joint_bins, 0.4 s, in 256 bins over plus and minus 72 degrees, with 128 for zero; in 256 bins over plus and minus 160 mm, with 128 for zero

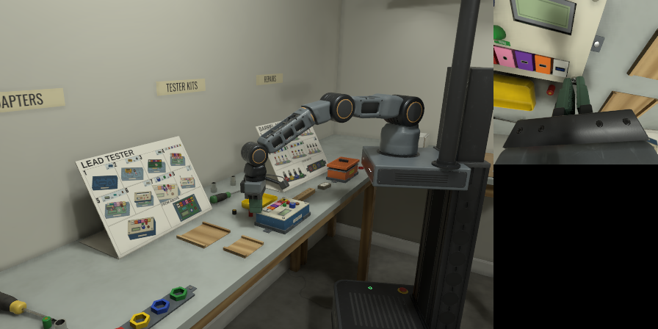R joints -33 78 41 1 63 37, 577 343 60, -3 0 -100, 6 100 -1, 8. Torso joints 584. Base. Camera 429 1469 540, 15 -95 -28, -99 -16 -1

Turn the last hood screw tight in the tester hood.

128 128 128 128 128 128 61 128 128 128 128
